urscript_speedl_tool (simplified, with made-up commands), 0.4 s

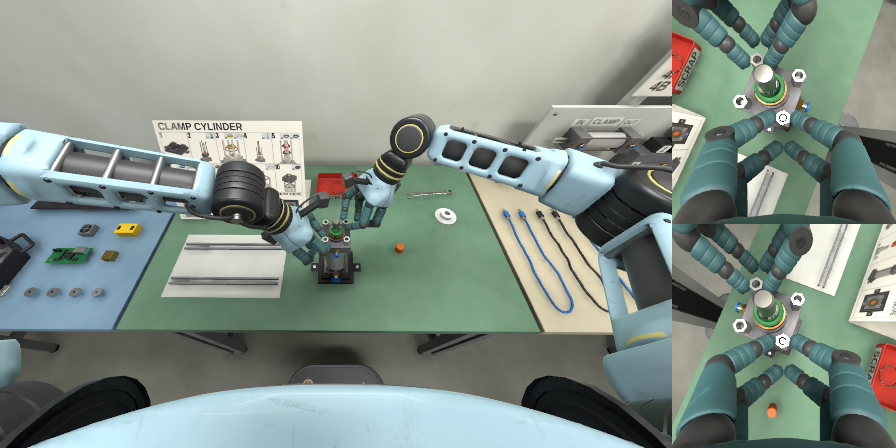R 40 431 318, -42 89 -16, -36 -1 93, 14, tips 19 -16 130, 19 14 130, -19 8 128, -19 -9 128. L -40 432 255, 42 89 16, 36 0 -93, 13, tips 18 14 129, 19 -16 131, -19 -8 128, -19 8 128. Base. Head 0 54. Camera 620, 0 81 58, 100 0 0

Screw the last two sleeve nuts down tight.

right: speedl(in_tool([0.010, 0.034, 0.005, 0.84, 0.00, -1.67]), a=5)
right: rq_move(219)
right: set_thumb([0.000, 0.006, 0.003])
right: set_index([0.000, -0.005, 0.003])
right: set_middle([0.000, 0.006, 0.008])
right: set_ring([0.000, -0.008, 0.008])
left: speedl(in_tool([0.012, 0.033, 0.007, 0.84, 0.02, -1.65]), a=5)
left: rq_move(219)
left: set_thumb([0.000, 0.002, 0.005])
left: set_index([0.000, 0.008, 0.003])
left: set_middle([0.000, -0.009, 0.010])
left: set_ring([0.000, 0.009, 0.010])
set_base([0.000, 0.000, 0.000])
set_head([0.00, 0.00])
